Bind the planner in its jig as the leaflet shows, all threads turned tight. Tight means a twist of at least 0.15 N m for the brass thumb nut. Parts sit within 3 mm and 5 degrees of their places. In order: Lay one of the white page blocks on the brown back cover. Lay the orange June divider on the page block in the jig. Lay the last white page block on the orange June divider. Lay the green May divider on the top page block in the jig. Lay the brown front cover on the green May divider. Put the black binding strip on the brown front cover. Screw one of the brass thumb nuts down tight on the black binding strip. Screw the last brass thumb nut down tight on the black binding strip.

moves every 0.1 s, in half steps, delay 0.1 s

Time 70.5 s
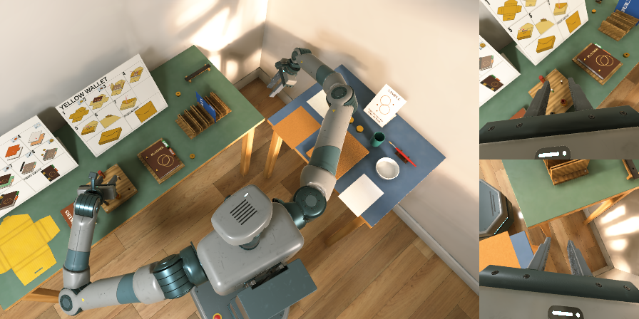C567 R550889506459591492483501598040e606798436 L379862382496577564600500506044e370854267

R498496497
hold
hold
hold
B500499501
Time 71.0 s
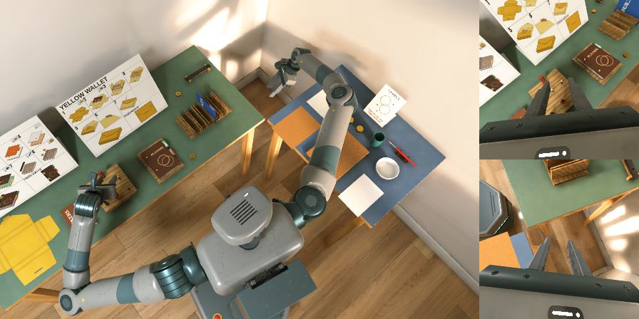C567 R549889506459591492483501598040e606798436 L379862382496577564600500506044e370854267

B503494509
L500500497 B509484523
L500500500 B515474539
B520464552
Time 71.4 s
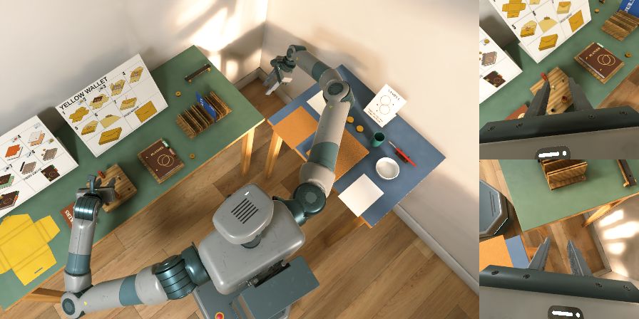C567 R542888510459591491478500598040e603798441 L377862379493577564599500511044e372854266

B525457562
B528453569
B530451573
B530451574
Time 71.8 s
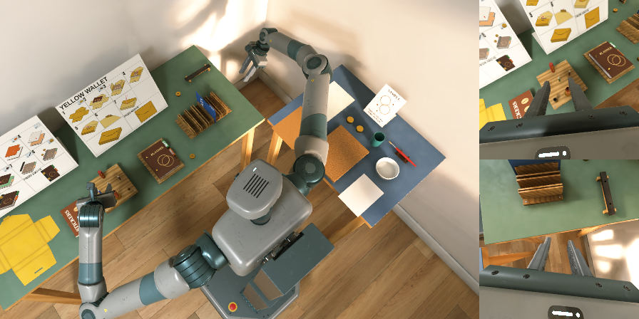C567 R512889530461591483461501592040e586798470 L374862370482577561596500529044e389854257

B529453572
B526457565
B521464554
B516472541
